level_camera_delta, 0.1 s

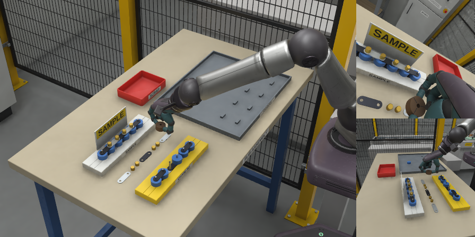R -55 1040 1234, -4 100 1, -66 -4 75, 17, tips 17 25 107, 17 68 108, 6 45 63, -10 42 56, -22 41 51. Camera 1125, 0 63 78, 100 0 0

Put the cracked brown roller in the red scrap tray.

R484498564500512502485t500503499i501494498m500500500r500500500l500500500
